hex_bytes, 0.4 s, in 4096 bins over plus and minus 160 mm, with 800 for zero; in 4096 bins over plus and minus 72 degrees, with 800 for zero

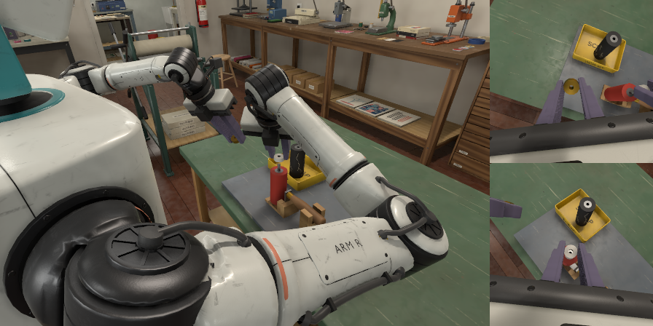R 71 373 619, 15 83 53, 96 0 -28, 24. L -42 379 721, 41 86 30, 82 -20 -53, 29. Base. Camera 550, -2 54 84, 100 4 0

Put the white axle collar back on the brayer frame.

7A6803885800800800FFF800800800800800800FFB800800800
